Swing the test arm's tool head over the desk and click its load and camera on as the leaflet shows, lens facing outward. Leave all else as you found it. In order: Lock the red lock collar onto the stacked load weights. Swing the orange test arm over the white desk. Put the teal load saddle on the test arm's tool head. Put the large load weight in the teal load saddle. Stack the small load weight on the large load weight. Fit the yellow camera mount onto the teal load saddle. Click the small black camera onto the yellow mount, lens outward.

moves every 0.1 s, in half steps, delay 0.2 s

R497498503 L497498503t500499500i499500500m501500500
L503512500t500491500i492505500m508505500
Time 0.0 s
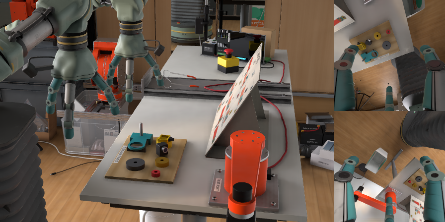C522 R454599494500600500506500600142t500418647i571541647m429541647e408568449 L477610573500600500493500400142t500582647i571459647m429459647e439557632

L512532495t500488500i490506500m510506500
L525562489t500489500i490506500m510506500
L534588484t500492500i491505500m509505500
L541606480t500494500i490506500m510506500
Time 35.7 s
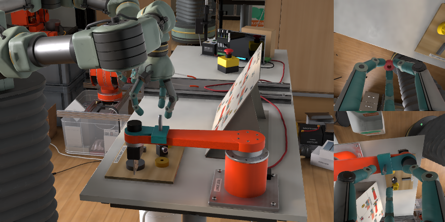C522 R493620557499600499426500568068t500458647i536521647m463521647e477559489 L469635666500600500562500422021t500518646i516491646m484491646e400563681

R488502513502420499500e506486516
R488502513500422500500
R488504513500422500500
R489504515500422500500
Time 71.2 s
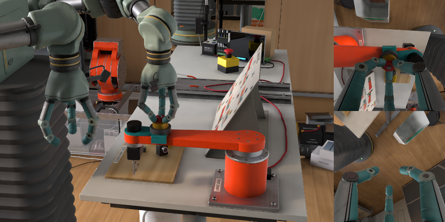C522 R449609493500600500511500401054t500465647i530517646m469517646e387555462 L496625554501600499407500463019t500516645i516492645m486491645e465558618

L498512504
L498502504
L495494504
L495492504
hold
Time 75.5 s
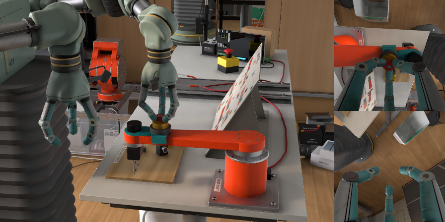C522 R450609493500600500511500401054t500465647i530517646m469517646e387555462 L496623554500600500407500463019t500517645i516492645m486491645e464557618

hold
L497502503
L497508503t500477487i471516479m528517479
Lt500492497i489506495m511506495
Lt500501500i501500500m499500500
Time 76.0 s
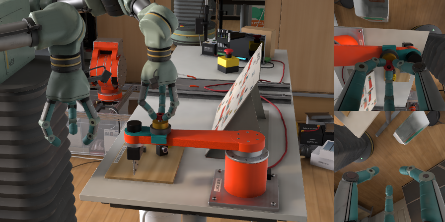C522 R450609493500600500511500401054t500465647i530517646m469517646e387555462 L496623554500600500407500463019t500517645i516492645m486491645e464556618

Lt500502500i502499500m499499500
L497498505t500503499i502499499m498499499
hold
hold
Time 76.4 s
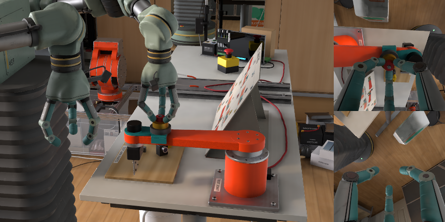C522 R450609493500600500511500401054t500465647i530517646m469517646e387555462 L496624554500600500407500463024t500520646i518490646m483490646e464557618

Lt500499500
L497494503t500499500
L497482503
L496470501
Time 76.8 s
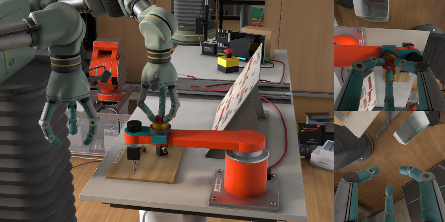C522 R450609493500600500511500401054t500465647i530517646m469517646e387555462 L496624554500600500407500463026t500521645i519490645m483489645e465557618

L494474502
L494486502t500501501i501499501m499499501
Lt500502501m498499501
Lt500499501i499500501m501501501
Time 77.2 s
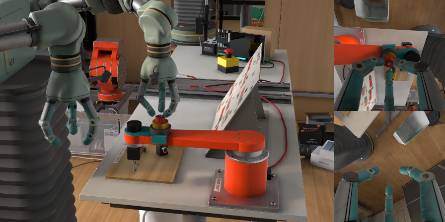C522 R450609493500600500511500401054t500465647i530517646m469517646e387555462 L495620554500600499407500463026t500520645i519490645m483489645e464555618

Lt500497501i497501501m502502501
hold
Lt500496500i496502500m504503500
Lt500496500i495502500m504503500
Lt500496499i495503498m505503498
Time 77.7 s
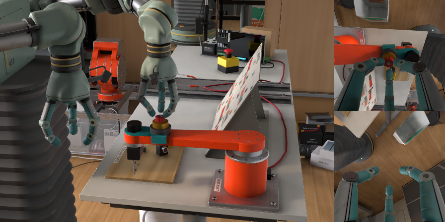C522 R450609493500600500511500401054t500465647i530517646m469517646e387555462 L495620554500600500407500463023t500519647i518490647m483490647e464555618

Lt500488495i485509492m515508492
Lt500498499i496502498m504502498
Lt500493497i491505495m509505495
Lt500505503i505496504m494497504
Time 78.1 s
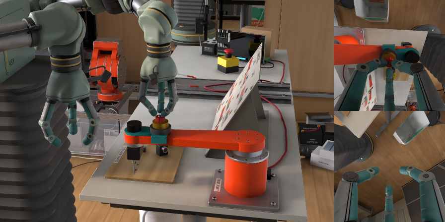C522 R450609493500600500511500401054t500465647i530517646m469517646e387555462 L495620554500600500407500463009t500513645i511494645m490494645e464555618

hold
hold
hold
L497506503t500503500i503499500m497498500
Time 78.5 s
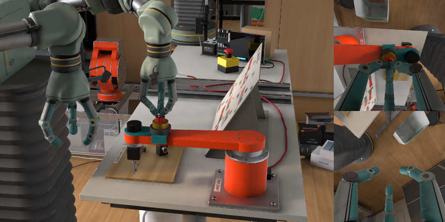C522 R450609493500600500511500401054t500465647i530517646m469517646e387555462 L495620554500600500407500463007t500512646i510494645m490495645e464555618

L497514503
L495520504m498499500
L495524504m499499501
L495530504501500502500i501499501
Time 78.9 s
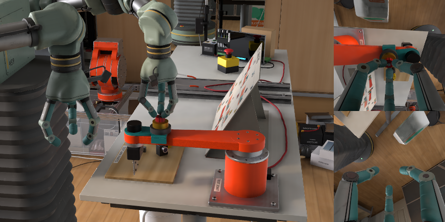C522 R450609493500600500511500401054t500465647i530517646m469517646e387555462 L495621554500600499407500463014t500516646i513493646m487493646e464555618

L495536504i501499502m498498502
L494536502t500497499i499499501m500499501
L494536502t500494498i495501499m504501499
hold
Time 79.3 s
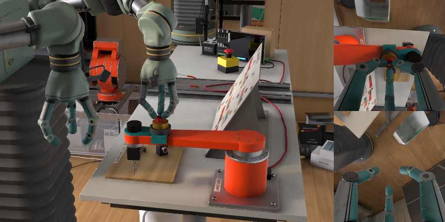C522 R449609493500600500511500401054t500465647i530517646m469517646e387555462 L496622554501600499407501462015t500517646i514494644m488494644e464556617

Lt500495498i494502499m505502499
Lt500494497i493502499m506502499
Lt500494497i493503499m505502499
Li494503499
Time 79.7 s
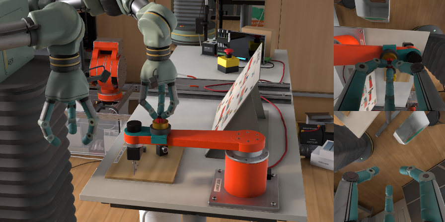C522 R449609493500600500511500401054t500465647i530517646m469517646e387555462 L496622554501600499407501462011t500514646i513494643m490495643e464557617

Lt500498500i500500502m499500502
L497528503
L497518503
L498506504
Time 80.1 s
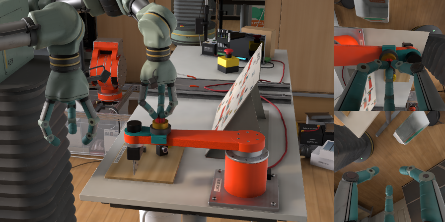C522 R449609493500600500511500401054t500465647i530517646m469517646e387555462 L495622554501600499407500462006t500513645i509495642m492495642e464557617

L498494504
L497486505t500498499
L495486504t500501500i503498502m496498502
Lt500508501i508496502m492495502
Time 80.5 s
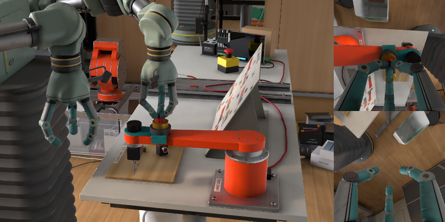C522 R450610493500600500511500401054t500465647i530517646m469517646e387555462 L495622553500600500407500463006t500513645i509495643m491495643e464556617

Lt500512502i511494503m489493503
L495496504m491494502
hold
hold
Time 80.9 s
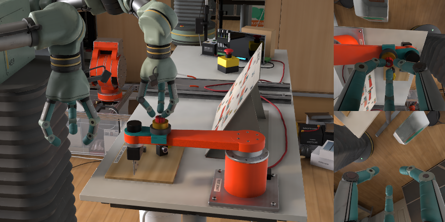C522 R450609493500600500511500401054t500465647i530517646m469517646e387555462 L495621554500600500407500463024t500521646i517491646m483490646e464555617

Li501499500
hold
hold
L497506503
L498514501t500496500i496502500m503502500
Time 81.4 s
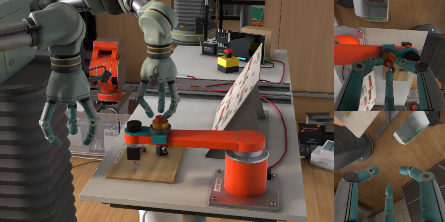C522 R450609493500600500511500401054t500465647i530517646m469517646e387555462 L495621554500600500407500463032t500524647i520488647m480488646e464555617

L498514501t500495500m504503500
Lt500495500i496503500
Lt500495500i496503500m504503500
Lt500495500i499500500m500500499
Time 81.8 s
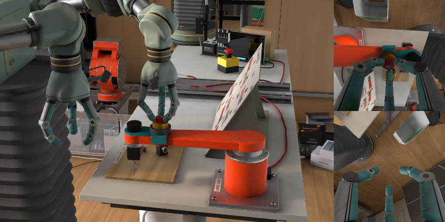C522 R450609493500600500511500401054t500465647i530517646m469517646e387555462 L495623553500600500407500463025t500520647i518490647m482490647e464557617

Lt500497499i496502498m504502498
Lt500492496i489506494m511506494
Lt500488493i482511490m518510491
Lt500490495i486508493m514508493
hold
Lt500494497i491505495m509505496
Lt500497498i494504497m506503498
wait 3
Lt500495498i493503497
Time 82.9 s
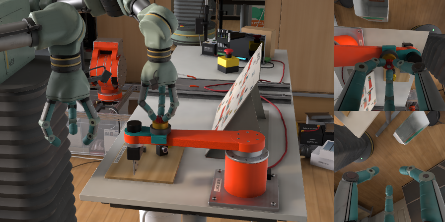C522 R450609493500600500511500401054t500465647i530517646m469517646e387555462 L495623553500600500407500463021t500517646i516491646m483491646e464557617

L495500504
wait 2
L495496504t500495498i492504496m508504496
L495494504t500494498i490505496m509505496
Lt500493497i489505495m510506495
Lt500496498i492504496m507504497
Lm506504497
Lt500497499
hold
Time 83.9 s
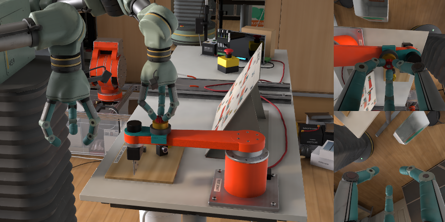C522 R450609493500600500511500401054t500465647i530517646m469517646e387555462 L495623553500600500407500463020t500516646i516491646m484491646e464556617

Li494503498
Lt500498499i495503498m505503498
hold
Lt500501500i498501499m502501499
Lt500506502i502498501m497498501
Lt500509503i506496502m494496502
Lt500508502
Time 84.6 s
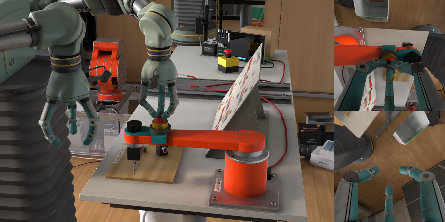C522 R450609493500600500511500401054t500465647i530517646m469517646e387555462 L495622554500600500407500463013t500513644i514493645m487493645e464556617

Li507496502m494496502
Li506497502m497498501
Li503499500m499500500
L497498503i500501500
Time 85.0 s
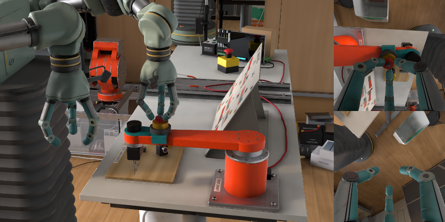C522 R450609493500600500511500401054t500465647i530517646m469517646e387555462 L495622553500600500407500463027t500522647i518489646m481489646e464556617

L497502503
L497506503t500496500i496502500m504502500
L498506504t500495500i495502500
Lt500495500i495503500m504502500
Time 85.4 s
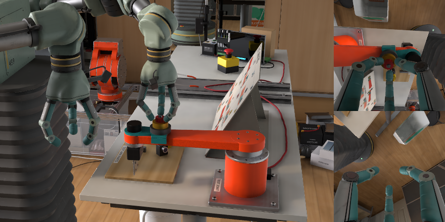C522 R450609493500600500511500401054t500465647i530517646m469517646e387555462 L495623553500600500407500463030t500522647i520489647m480489647e464557617

Lt500495500i499500500m500500499
L495498504t500497499i496502498m504502498
Lt500492496i488506494m512506494
Lt500487493i481511489m519511490
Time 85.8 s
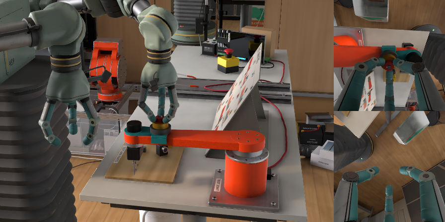C522 R450609493500600500511500401054t500465647i530517646m469517646e387555462 L495624553500600500407500463023t500518647i518490647m482490647e464557617

Lt500486492i480512488m520512489
Lm519511489
hold
hold
hold
L497494503
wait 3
Lt500493497i490505495m510505495
L495498504t500499500i499500500m501500500
Lt500501500i501499500m499499500
Lt500503500i502499500m498499500
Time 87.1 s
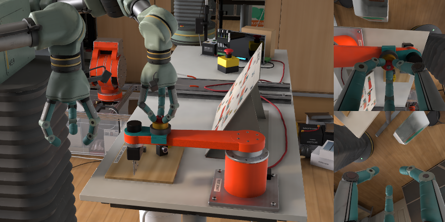C522 R450609493500600500511500401054t500465647i530517646m469517646e387555462 L495624553500600500407500463021t500517646i517491646m483491646e464557617

Lt500504500i503499500m497499500
Lt500507500i505497500m495497500
Lt500506500
Lt500505500m497498500
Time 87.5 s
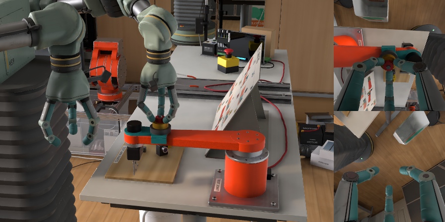C522 R450609493500600500511500401054t500465647i530517646m469517646e387555462 L495624553500600500407500463027t500520646i520489647m481489646e464557617

Li501499500
L498494504
L499480514
L498466531500502500500t500505500i503498500m496498500
L498468565500504500500t500513500i511494500m489494500
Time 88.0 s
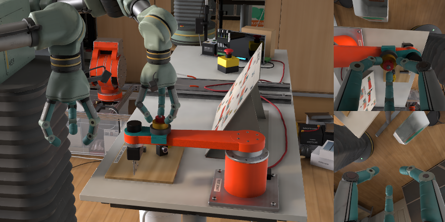C522 R450609493500600500511500401054t500465647i530517646m469517646e387555462 L495624553500600500407500463037t500526646i523486647m477487646e464557617

L498484599500506500500t500514500i512493500m488493500e532482599
L500502623500506500500e536494622
L500518629500506500500
L500538623500508500500
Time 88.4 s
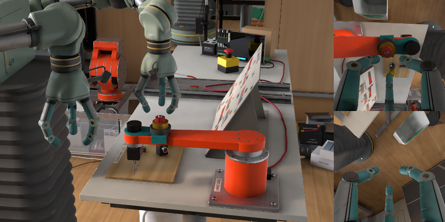C522 R450609493500600500511500401054t500465647i530517646m469517646e387555462 L495619563500600500406500465056t500537646i531482647m469482647e468552629

L500558613500508500500
L498578602501508502500
L498590593501508502500
L499596588501508502500
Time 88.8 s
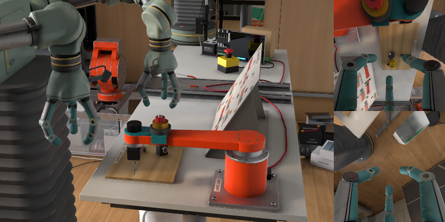C522 R450609493500600500511500401054t500465647i530517646m469517646e387555462 L496626586501600500405500469066t500541646i535479647m465480647e473554652

L500598587500506500500
L500598577500506500500
L498592562
L498578538500504500500
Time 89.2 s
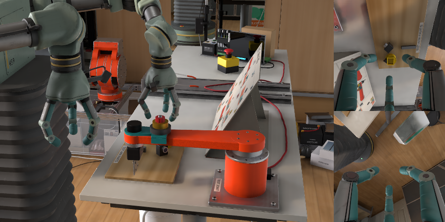C522 R450609493500600500511500401054t500465647i530517646m469517646e387555462 L496644603500600500403500474066t500541646i536479647m465480647e474564667

L498558520
L498532507
hold
hold
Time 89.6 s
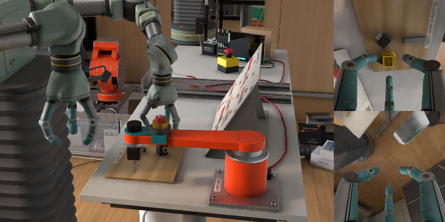C522 R450609493500600500511500401054t500465647i530517646m469517646e387555462 L497660612500600500403500476066t500541646i536479647m465480647e474573673

hold
hold
L498498501
L500496500
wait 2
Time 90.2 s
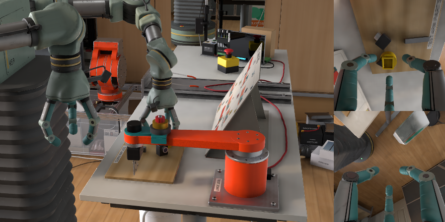C522 R450609493500600500511500401054t500465647i530517646m469517646e387555462 L497661612500600500403500476066t500541646i536479647m465480647e474574673

hold
L501516507
L502534511
L502546511
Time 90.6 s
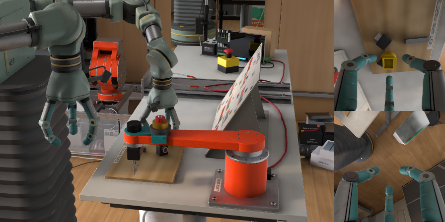C522 R450609493500600500511500401054t500465647i530517646m469517646e387555462 L497661611500600500403500476066t500541646i536479647m465480647e474574672

L501542507
L498528504
hold
hold
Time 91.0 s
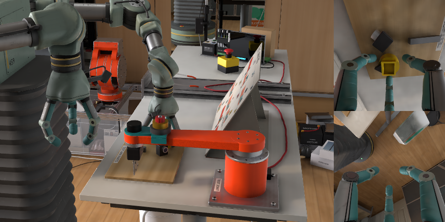C522 R450609493500600500511500401054t500465647i530517646m469517646e387555462 L497670613500600500403500476066t500541646i536479647m465480647e474579672

Lt500496500i496502500m504502500
Li495503500
Lt500495500m504503500
Lt500495500i495503500m504503500
Lt500495500i495503500m504503500
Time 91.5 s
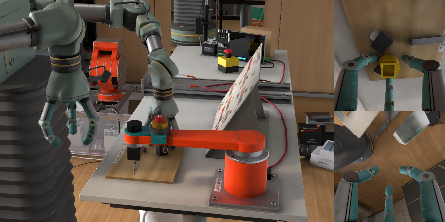C522 R450609493500600500511500401054t500465647i530517646m469517646e387555462 L497670613500600500403500476061t500538646i533481647m467481647e474580672

Lt500495500i495503500m504502500
Lt500496500i495503500m504502500
Lt500496500i498501499m504502500
Lt500496500i499500499m501500500
